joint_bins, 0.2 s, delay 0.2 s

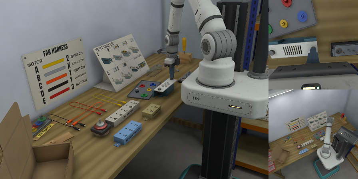R joints 130 42 122 0 16 -39, -217 -335 78, 0 0 -100, -100 1 0, 0. Torso joints 603. Base. Camera 1060 262 650, -74 -52 -42, -55 84 -6

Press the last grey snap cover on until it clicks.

128 128 128 128 128 128 0 128 128 128 128
